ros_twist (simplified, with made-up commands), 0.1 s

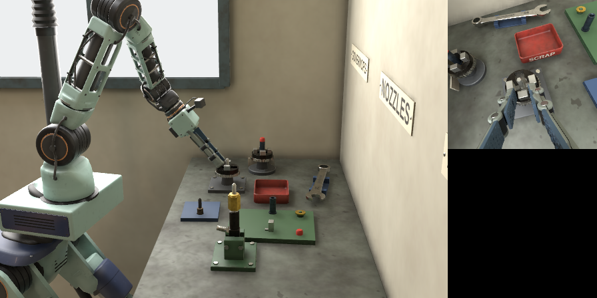R 330 338 92, 62 13 -78, 21 -98 0, 25. Base. Camera 820 -1170 640, -28 91 -31, 96 29 -1

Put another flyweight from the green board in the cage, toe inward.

twist: {linear: {x: 0.000, y: 0.000, z: 0.000}, angular: {x: 0.00, y: 0.00, z: 0.00}}
gripper: {position: 0.037}
cmd_vel: {linear: {x: 0.000, y: 0.000}, angular: {z: 0.00}}
